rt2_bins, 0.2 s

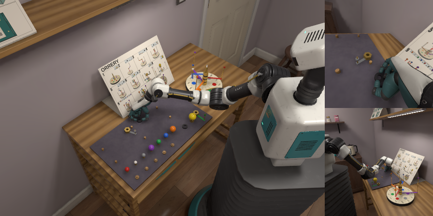R 555 -345 808, 0 37 -93, 100 -1 0, 13, tips 18 27 106, 18 66 107, 7 44 69, -10 40 61, -21 39 56. Base. Camera 468 540 1902, -3 -67 -75, -100 4 0

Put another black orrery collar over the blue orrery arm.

0 128 128 128 128 128 128 231 128 128 128 128 128 128 128 128 127 128 129 127 128 129 127 128 128 128
